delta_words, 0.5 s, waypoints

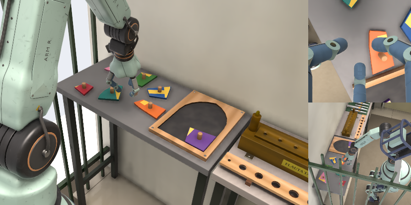R -57 585 863, 5 97 26, 99 -8 13, 38, tips 0 -27 146, 23 13 146, -23 14 147. Base. Camera 678, 3 60 80, 100 -6 0

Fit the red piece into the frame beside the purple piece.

R left 141 down 9 away 89 tipaway 4 ccw 33 tipright 3 open 1t500500500i500500500m499501500
